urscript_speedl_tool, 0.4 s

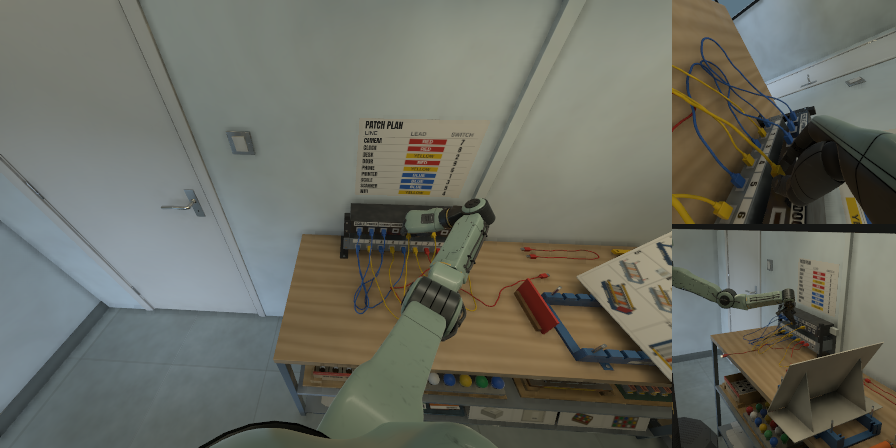R 279 611 638, 1 85 53, -99 -8 14, 1, tips 20 44 148, 21 73 151, 8 55 75, -14 52 66. Base. Head -43 41. Camera 782, 0 66 75, 100 0 0

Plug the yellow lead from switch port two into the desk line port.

speedl(in_tool([-0.009, -0.002, 0.010, -0.01, -0.02, 0.00]), a=5)
rq_move(255)
set_thumb([0.001, 0.012, -0.006])
set_index([0.003, -0.012, -0.006])
set_middle([0.000, 0.000, 0.000])
set_ring([0.000, 0.000, 0.000])
set_base([0.000, 0.000, 0.000])
set_head([0.00, 0.00])
